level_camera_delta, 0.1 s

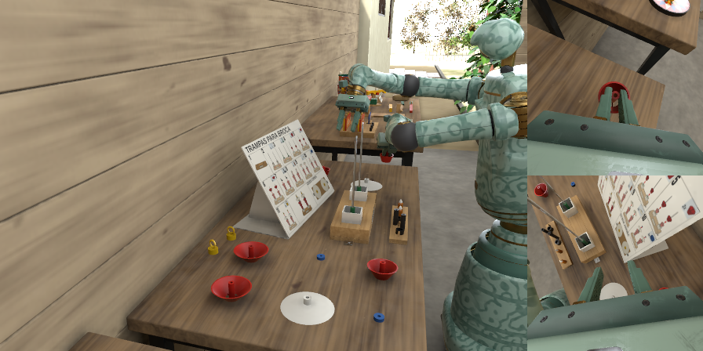R 291 353 1538, -30 84 -46, -83 1 56, 44. L 500 505 1722, 4 71 71, 100 2 -7, 13. Base. Camera 1344, -1 33 95, 100 2 0

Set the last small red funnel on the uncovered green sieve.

R495524528507502495500 L478471448502503499497 B500500500
